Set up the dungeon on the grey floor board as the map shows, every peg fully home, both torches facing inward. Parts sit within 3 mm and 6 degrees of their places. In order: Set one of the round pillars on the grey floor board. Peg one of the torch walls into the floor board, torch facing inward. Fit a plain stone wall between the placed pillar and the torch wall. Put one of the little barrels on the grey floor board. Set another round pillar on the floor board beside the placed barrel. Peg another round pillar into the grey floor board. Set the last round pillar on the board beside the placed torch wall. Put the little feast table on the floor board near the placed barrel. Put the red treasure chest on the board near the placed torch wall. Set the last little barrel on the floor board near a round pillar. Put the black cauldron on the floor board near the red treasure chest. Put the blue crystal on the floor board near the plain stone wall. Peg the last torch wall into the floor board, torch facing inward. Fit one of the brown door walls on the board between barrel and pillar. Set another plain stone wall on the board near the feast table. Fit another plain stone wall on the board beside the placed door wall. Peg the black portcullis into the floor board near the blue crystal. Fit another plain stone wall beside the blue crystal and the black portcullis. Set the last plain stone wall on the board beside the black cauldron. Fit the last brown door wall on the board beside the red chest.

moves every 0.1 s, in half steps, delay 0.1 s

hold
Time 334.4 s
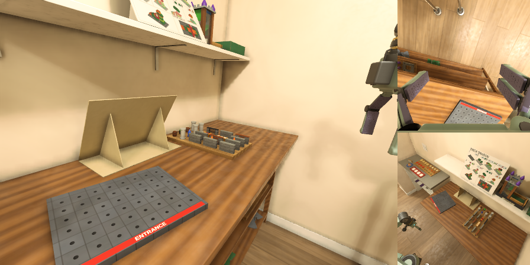C517 R583525326500600500465500406120e644495267

Re492510497
Re480524494
hold
Re490510497
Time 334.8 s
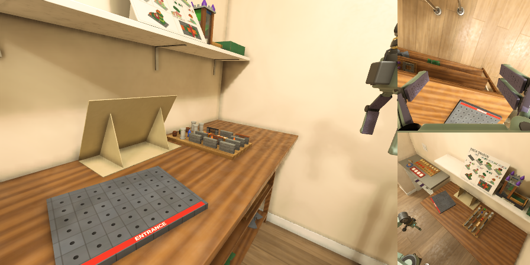C517 R583525326500600500465500406120e642498266

hold
hold
hold
hold
B502499499
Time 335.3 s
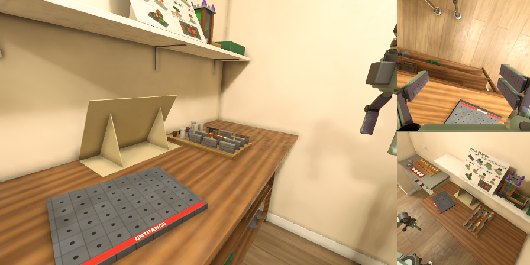C517 R583525326500600500465500406120e641499266

B507496495
B515490488
B523484482
B531479476
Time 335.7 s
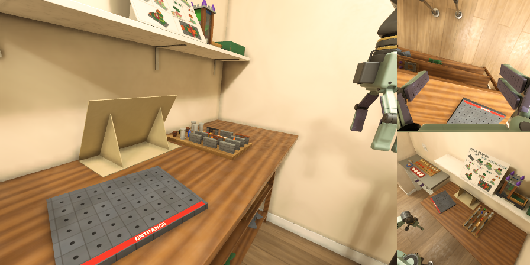C517 R580525333500600500463500407120e637499270

B538475471
B543471467
B548467462
B552463459
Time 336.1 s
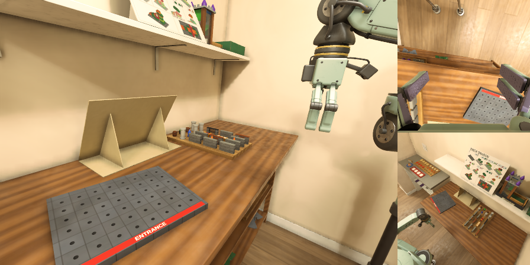C517 R569525362500600500454500411120e622499292

B553462458
B554462457
B556461456
B554463458
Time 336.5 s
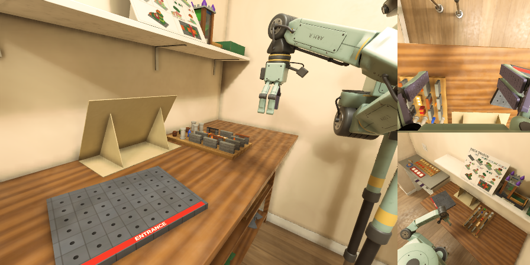C517 R559525406500600500443500418120e602499329

B552464459
B548466462
B543470466
B538474470
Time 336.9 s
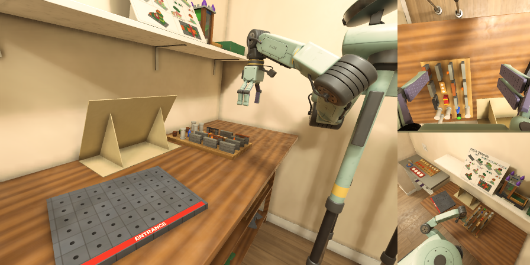C517 R555525447500600500433500426120e588499366

B531479476
B524484481
B516490487
B508495494
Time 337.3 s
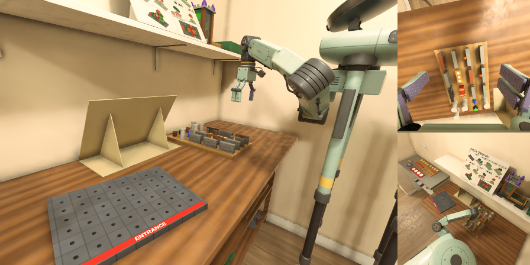C517 R555525470500600499428500430120e582499390

hold
hold
hold
hold
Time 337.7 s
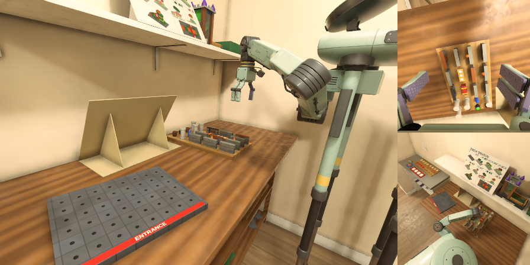C517 R555525472500600500428500431120e581499393

hold
R498500502502496502500
R494500503504490502500
R487500505506484505500
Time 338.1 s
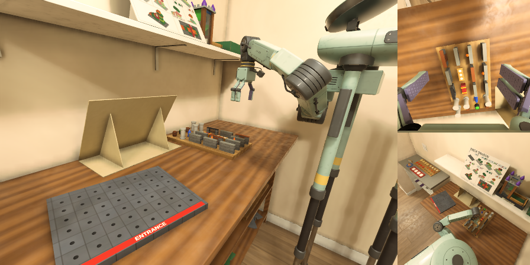C517 R555525472499600501429500429120e581499393

R481500506509478507500
R477502510511472509500
R475502512513470509500
R473502512515468509500e517498490
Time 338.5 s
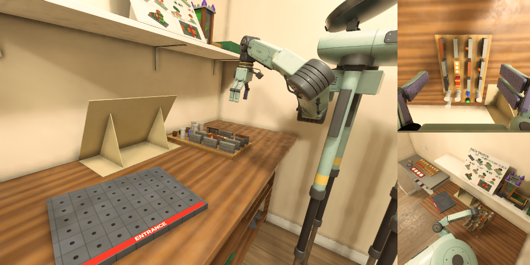C517 R550526474493600507443502418120e583499391

R473502512515468509500
R473502514515468507500
R470502515517468508500
R469502513517470508500
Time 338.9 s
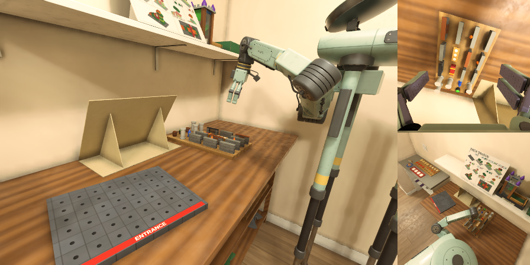C517 R544526477485598516465510407120e585499389

R469502513518470506500
R467502513518468506500
R466500515518468506500
R466500517520470506500e508498497
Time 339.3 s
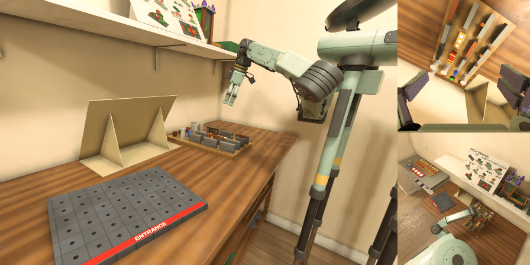C517 R537527480476594524488521403120e587500388

R462502517520470506500
R462504515518470506500
R462502517518470506500
R460502518520470504500
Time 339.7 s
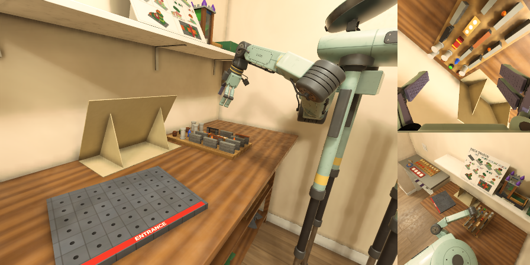C517 R529527484466589530509534407120e587500388

R458502518520468504500
R456504518520468506500
R456502518520470506500
R456502516518470506500
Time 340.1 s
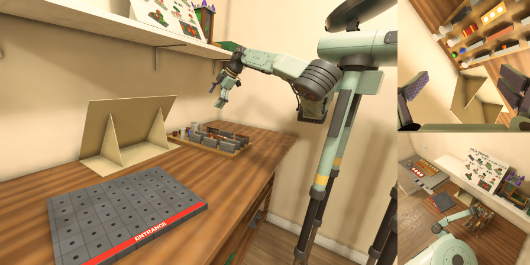C517 R519528488456583533529548417120e586499389

R454502518518468506500
R452502518518470506500e477504514
R450502517518470506500e466518515
R452504518517468508500e468512519
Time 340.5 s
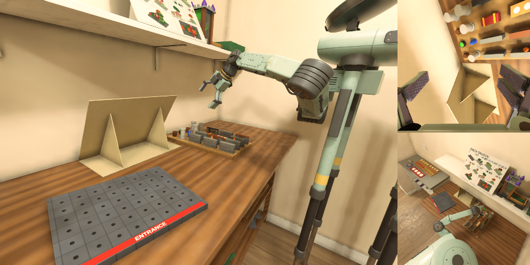C517 R509528492446577533545560434120e582499392

R452504518515468507500
R450502516515468509500
R450502516515468509500
R450502516515468509500e465510529
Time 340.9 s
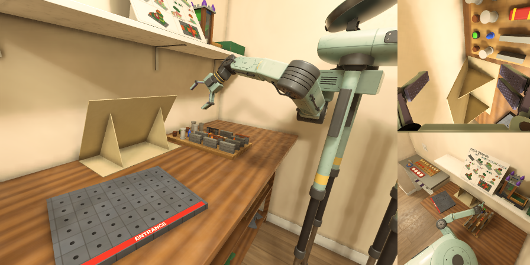C517 R498529496434570527556569454120e576499397

R451504514515468509500e455530532
R451506512515468509500e459524532
R451504512515468511500
R455502510513468511500
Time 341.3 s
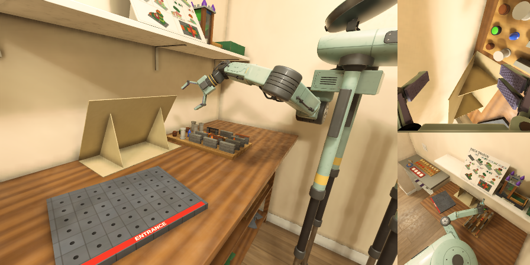C517 R487530499424563517559577477120e567503404

R455502510513468509500
R455502510515466509500
R457504508515466509500
R459504506515468509500
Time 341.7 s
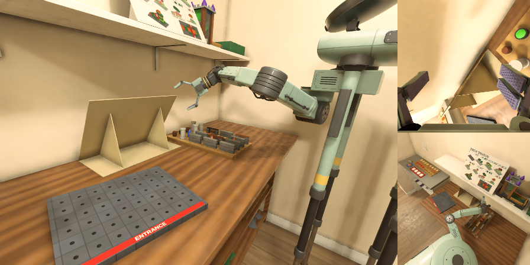C517 R477531501418556504556583501120e560503413

R459504504515468509500
R461504504515468507500
R463504507515468507500
R463504505516468505500
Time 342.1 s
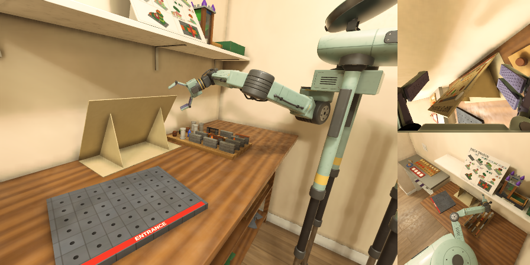C517 R468531502415552490548584524120e554505423

R466504503514470505500
R472504501514472503500
R478502502512478503500e488496539
R486500501508486503500e496490524
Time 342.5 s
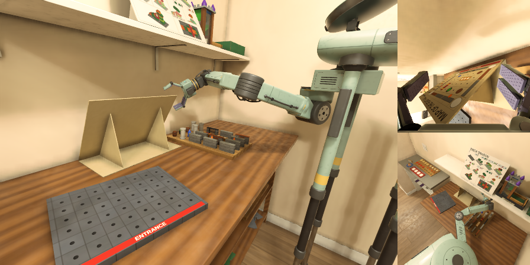C517 R461533503417551476539582543120e549508434

R492500499504490500500
hold
R498500500
hold
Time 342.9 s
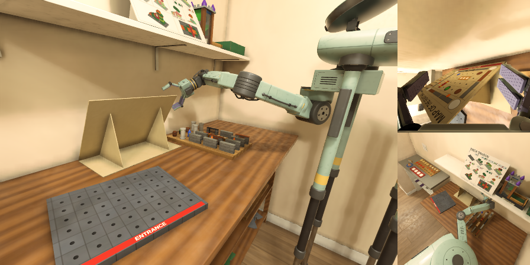C517 R459533503419552473535581547120e548507439

hold
R507506507502500496460
R517514514503500492460
R532526523505500484460
R543534532508500479460
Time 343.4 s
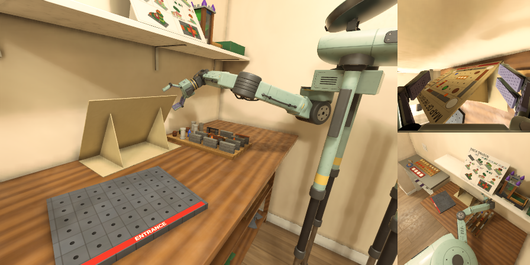C517 R461534504420554473538579548113e548507439

R553544537509500473460
R557548535509500469460
R552548527511500467460
R545546518511500467466
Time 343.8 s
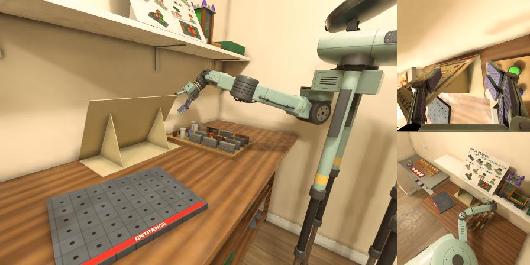C517 R472543512432570477552567553078e547510442

R534542505511500467500
R527538494511500467500
R521536486513498467500
R516534479513498467500
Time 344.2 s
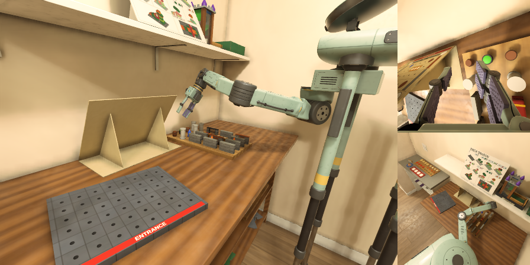C517 R480552513452586484567548557044e546515442

R511532473511500467500
R505530468511500469500
R501530462511498469500
R500526462511498469500
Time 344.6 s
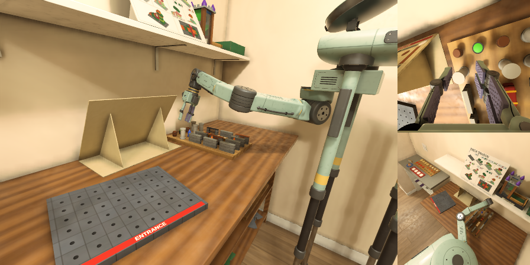C517 R483559508475596492575525561044e546521438

R499522464509500473500e503500490
R497516470508500479500e503494492
R496510478505500484500
R497508486503500490500
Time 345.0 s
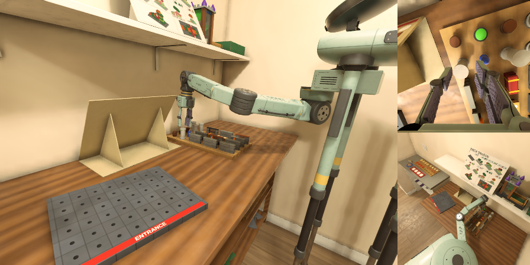C517 R482564500495600499578505563044e546523436

R499504494
hold
hold
hold
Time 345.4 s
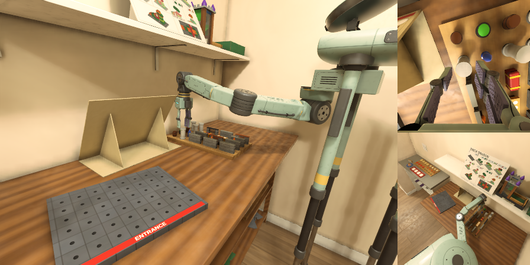C517 R482565498500600500578500563044e546523436

hold
hold
R500502498
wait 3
R500512502
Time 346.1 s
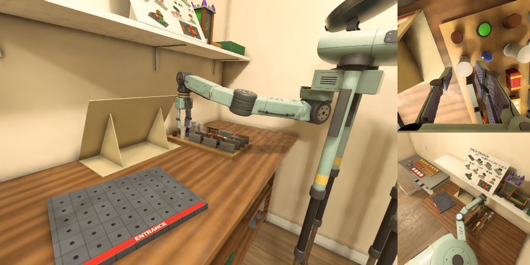C517 R482565498499600500578500563044e546523436

R500524502
R500532500
R500534500
R500526500
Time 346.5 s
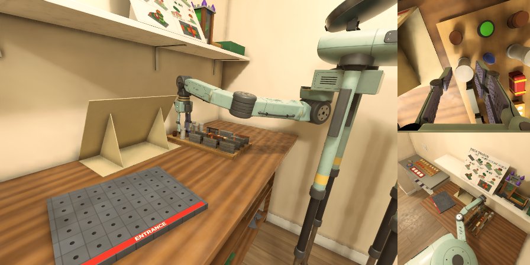C517 R482571498500600500578500563044e546526436

R500516500
hold
R500502500
R500500500500498498460
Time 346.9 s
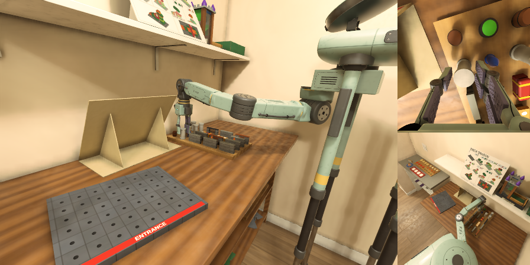C517 R482574498500600500578500563044e546528435

R500500500500498498460
R500500500500500500460
R500500500500502500462
hold
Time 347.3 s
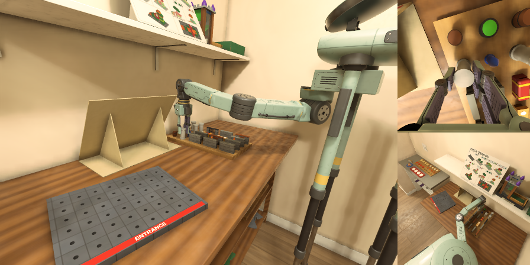C517 R482574498500600500578500563032e546528436

hold
hold
hold
hold
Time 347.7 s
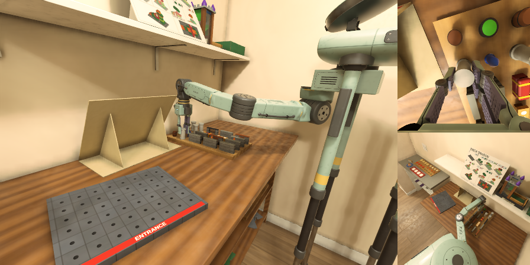C517 R482574498500600500578500563031e546528436

hold
R500486500
R500468500
R508446497
R519430492500498500500e509450487
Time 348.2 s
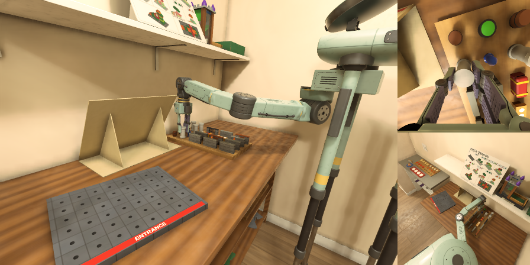C517 R482571498500600500578500563031e546526436

R533422471e524426460
R545430448e534432439
R549452424e542462419
R547474408e550470412
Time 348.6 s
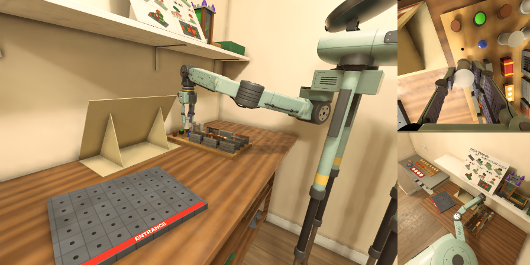C517 R489555492499600500577501563031e550513428

R539490399500498498500e556470415
R532498394e556486421
R524500392
R520502391
